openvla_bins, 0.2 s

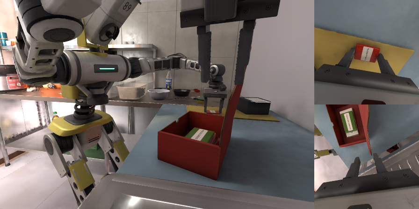R 101 -47 241, 12 89 45, 85 14 -51, 39. L 295 31 818, -1 97 24, -98 -6 18, 65. Base. Camera 249, 1 -97 -24

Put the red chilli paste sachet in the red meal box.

128 128 128 128 128 128 90 128 117 126 128 128 128 133 128 128 128
